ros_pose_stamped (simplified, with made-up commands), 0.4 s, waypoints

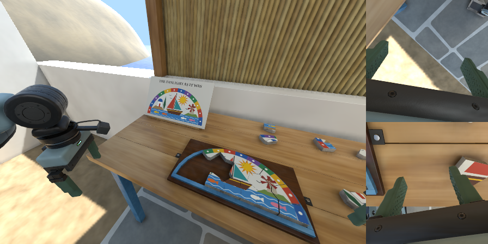R 369 -437 70, 0 0 -100, -12 -99 0, 65. L 426 298 111, 0 0 -100, -97 -22 0, 110. Base. Camera 229 6 424, 83 6 -55, 7 -100 0
right_pose: {position: {x: 0.3689, y: -0.4368, z: 0.0696}, orientation: {x: -0.998, y: 0.059, z: -0.002, w: 0.001}}
right_gripper: {position: 0.0646}
left_pose: {position: {x: 0.4265, y: 0.2980, z: 0.1109}, orientation: {x: 0.782, y: -0.623, z: 0.000, w: 0.001}}
left_gripper: {position: 0.1098}
base: {forward: 0.0000, left: 0.0000, turn_left: 0.000}

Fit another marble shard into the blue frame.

right_pose: {position: {x: 0.3153, y: -0.5307, z: 0.0696}, orientation: {x: -0.946, y: 0.325, z: -0.001, w: -0.001}}
left_pose: {position: {x: 0.4272, y: 0.2971, z: 0.1109}, orientation: {x: 0.782, y: -0.623, z: 0.000, w: 0.001}}
base: {forward: 0.0009, left: -0.0004, turn_left: 0.000}
